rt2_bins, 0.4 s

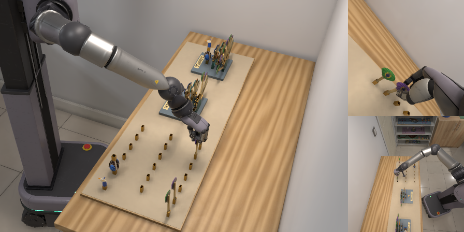R 562 -430 99, 0 0 -100, 92 -38 0, 1, tips 13 29 104, 14 49 105, 5 37 62, -9 34 55. Base. Camera 447 -1345 1015, 3 74 -67, 100 1 6

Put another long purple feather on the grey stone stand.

0 128 129 137 128 128 128 255 128 132 126 129 123 126 128 128 125 128 127 125 128 128 128
